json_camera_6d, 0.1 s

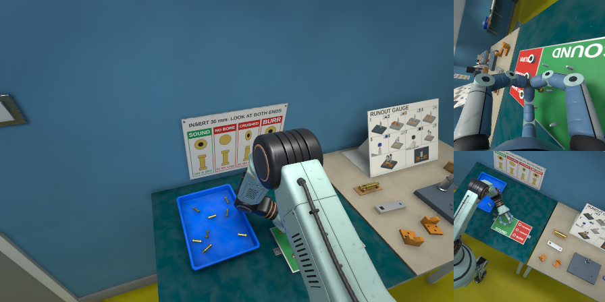R 291 270 743, 89 45 7, -38 66 64, 5, tips 0 -10 132, 9 5 131, -9 5 131. Base. Camera 732, 0 -78 -63
{"arm": {"position": [0.291, 0.270, 0.743], "rotation": [-0.244, 0.600, -0.762, -0.381, 0.663, 0.645], "gripper": 0.005, "thumb": [0.000, -0.010, 0.132], "index": [0.009, 0.005, 0.131], "middle": [-0.009, 0.005, 0.131]}, "base": [0.000, 0.000, 0.000]}

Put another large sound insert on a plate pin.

{"arm": {"position": [0.290, 0.272, 0.744], "rotation": [-0.244, 0.600, -0.762, -0.382, 0.663, 0.644], "gripper": 0.000, "thumb": [0.000, -0.005, 0.128], "index": [0.003, 0.001, 0.127], "middle": [-0.003, 0.000, 0.126]}, "base": [0.000, 0.000, 0.000]}
